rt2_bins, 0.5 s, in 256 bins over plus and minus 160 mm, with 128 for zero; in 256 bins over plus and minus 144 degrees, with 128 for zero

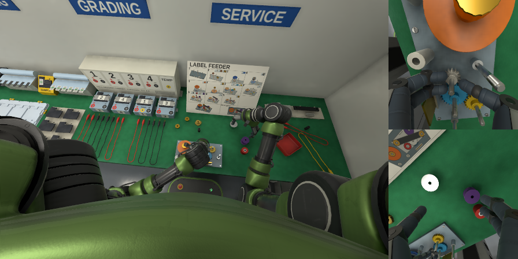R 441 -218 99, 0 0 -100, -52 -85 0, 96, tips 0 -57 145, 12 56 146, -12 55 146. L 298 -9 26, 0 0 -100, 98 -21 0, 17, tips 0 17 130, 12 -17 130, -12 -15 130. Base. Camera 92 6 785, 42 4 -91, 10 -100 0

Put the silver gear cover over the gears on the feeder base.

0 156 97 132 128 128 127 147 128 142 128 128 114 128 128 114 128 144 156 188 128 128 133 219 128 128 128 128 129 128 128 127 129 128 128 128
